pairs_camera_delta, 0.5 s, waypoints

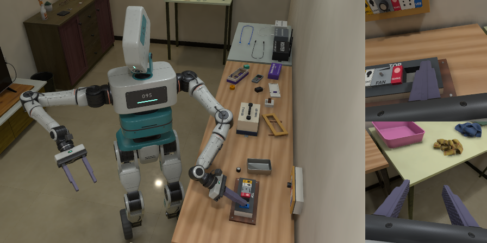R -411 265 1524, 51 83 -24, -80 36 -48, 70. L 275 370 1639, 83 55 14, -24 56 -79, 0. Base. Camera 1339, -2 -81 -59

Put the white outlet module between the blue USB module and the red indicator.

R: position x=+2 y=+1 z=-1 rotation rx=+0.1 ry=-0.1 rz=+0.1 | L: position x=-7 y=-42 z=+0 rotation rx=+2.3 ry=+5.7 rz=+8.5 grip=+40 | base forward=+0 left=+0 turn_left=+0.0
